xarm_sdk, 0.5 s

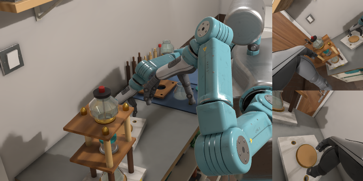R 567 -97 83, 1 0 -100, 93 38 1, 69, tips 15 5 124, 24 88 125, 6 91 125. L 341 269 401, 0 0 -100, -100 0 0, 96, tips 15 12 123, 21 -106 124, 4 -106 125. Base. Camera 280 1045 878, 17 -85 -50, -98 -17 -6
right.set_servo_cartesian([567.3, -97.1, 83.1, 179.6, -0.1, 112.1])
right.set_gripper_position(611)
right.move_thumb(14.9, 5.4, 124.2)
right.move_index(23.8, 88.2, 125.0)
right.move_middle(6.4, 90.6, 125.2)
left.set_servo_cartesian([340.9, 269.2, 401.1, 179.9, -0.2, -89.9])
left.set_gripper_position(850)
left.move_thumb(15.2, 12.0, 123.1)
left.move_index(21.2, -105.7, 124.2)
left.move_middle(4.1, -106.2, 125.3)
base.move(0.0, 0.0, 0.0)

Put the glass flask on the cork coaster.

right.set_servo_cartesian([493.2, -196.4, 102.0, 179.9, -0.1, 124.1])
right.set_gripper_position(559)
right.move_thumb(15.0, 7.1, 124.7)
right.move_index(23.8, 85.7, 125.2)
right.move_middle(6.4, 86.6, 125.2)
left.set_servo_cartesian([340.7, 268.8, 401.2, 179.9, -0.1, -89.9])
